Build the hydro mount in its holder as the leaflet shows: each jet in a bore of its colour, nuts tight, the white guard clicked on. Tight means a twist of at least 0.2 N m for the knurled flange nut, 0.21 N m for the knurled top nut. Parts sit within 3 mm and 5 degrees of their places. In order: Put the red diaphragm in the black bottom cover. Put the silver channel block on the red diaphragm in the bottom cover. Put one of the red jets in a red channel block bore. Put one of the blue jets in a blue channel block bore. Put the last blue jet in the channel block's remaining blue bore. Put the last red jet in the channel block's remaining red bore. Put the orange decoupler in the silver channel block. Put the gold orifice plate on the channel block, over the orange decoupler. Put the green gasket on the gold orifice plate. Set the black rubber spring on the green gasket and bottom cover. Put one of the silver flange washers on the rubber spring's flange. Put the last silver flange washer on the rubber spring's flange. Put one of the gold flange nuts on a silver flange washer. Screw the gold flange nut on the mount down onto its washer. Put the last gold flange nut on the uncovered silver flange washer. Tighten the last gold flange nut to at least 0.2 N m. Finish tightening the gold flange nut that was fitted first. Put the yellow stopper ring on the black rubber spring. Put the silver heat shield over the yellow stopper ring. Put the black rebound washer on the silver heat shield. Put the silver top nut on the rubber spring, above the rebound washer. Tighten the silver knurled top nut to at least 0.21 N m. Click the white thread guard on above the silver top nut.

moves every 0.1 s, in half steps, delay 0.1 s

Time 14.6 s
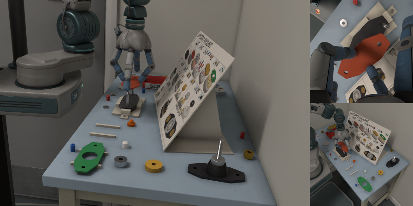C521 R487575498500600499600500491038t500472656i608500651m500528656r402500656e432476529

hold
R500500500
hold
hold
R494500508
R487502518
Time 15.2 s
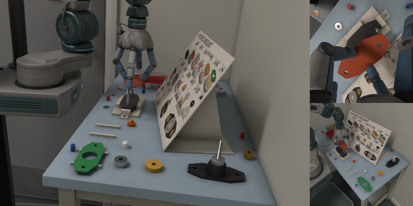C521 R488575501500600500600500491038t500472656i609500650m500528656r402500656e431476529

R483506522
R487510518
R493516510
R497518503
R500518500
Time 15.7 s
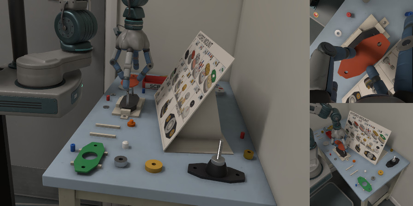C521 R485578505500600500600500491038t500472656i609500650m500528656r402500656e428476531

R501518499
R500518500
R500516500
R500516500
R500516500
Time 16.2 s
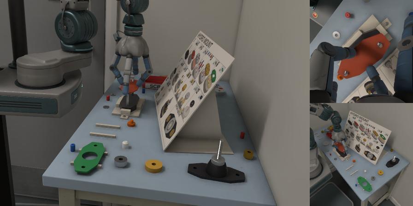C521 R485582505500600500600500491038t500472656i609500650m500528656r402500656e430476529

R500510500
hold
R500500500
hold
hold
R500512500
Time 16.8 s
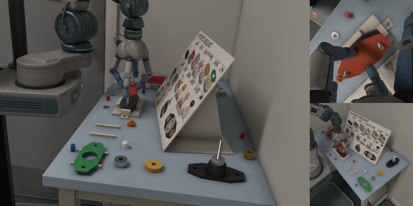C521 R485584505500600500600500491038t500472656i609500650m500528656r402500656e432476529

R500526500
R500532500
R500532500
R500530500
R500528500e518506496
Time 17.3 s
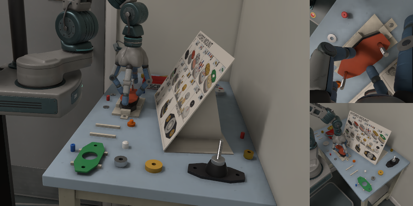C521 R485592505500600500600500491038t500472656i609500650m500528656r402500656e438476526

R499518499e508506500
Re500504500
hold
hold
hold
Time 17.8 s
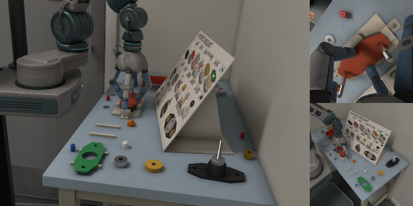C521 R485594505500600500600500491038t500472656i609500650m500528656r402500656e439477526

Rt500510496i501500499m500482492r498500499
Rt500504499i506500496m500491497r488500493
R500498500t500497501i513500490m500502500r480500488
Rt500494502m500506502r481500488
Rt500493502i509500493m500508502r486500490
